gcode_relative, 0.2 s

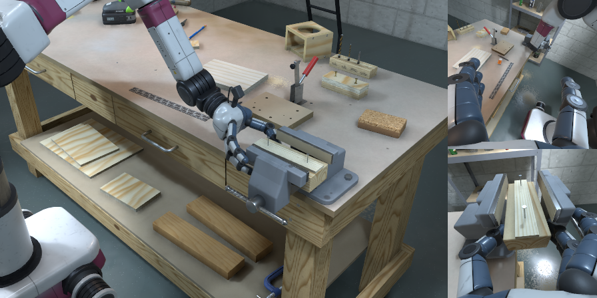R 477 -530 84, 0 -94 -34, -100 0 0, 58, tips 0 -33 144, 23 80 140, 0 42 147, -23 54 147. L 422 102 335, 30 -88 -38, -92 -37 14, 126, tips 0 76 145, 23 -74 147, 0 -74 147, -23 -74 147. Camera -215 -1090 688, 59 59 -56, 70 -71 -1

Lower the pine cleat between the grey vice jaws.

T1 G91 G1 X-1.1 Y-1.1 Z0.0 A-0.4 B-0.1 C-0.3 S43.2
